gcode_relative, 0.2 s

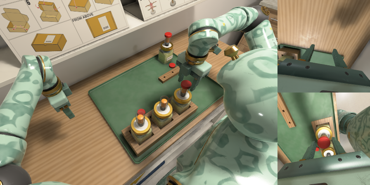R 346 -113 211, 0 0 -100, -100 0 0, 53. L 551 319 180, 0 1 -100, 100 -1 0, 60. Base. Camera 135 260 662, 51 -34 -79, -59 -80 -4

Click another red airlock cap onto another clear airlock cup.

T1 G91 G1 X0.9 Y-6.2 Z13.3 A0.0 B0.0 C1.0 S52.9
